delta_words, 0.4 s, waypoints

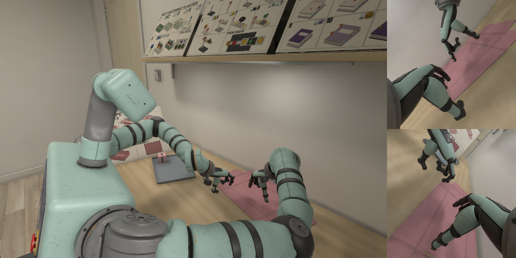R 238 494 679, -1 100 -2, -36 2 93, 61, tips 13 -11 103, 13 89 104, 5 36 63. L 112 500 715, 16 98 9, -86 18 -47, 35, tips 13 -7 96, 13 -72 96, 5 -36 63. Base. Camera 1314, -1 32 95, 100 2 0

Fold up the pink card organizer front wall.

R right 46 down 36 away 33 cw 4 tipright 1 open 1t500500500i501500500m500500500 L right 35 down 24 away 21 tipright 1 close 13t500488497i501511499m500500498 B500500500
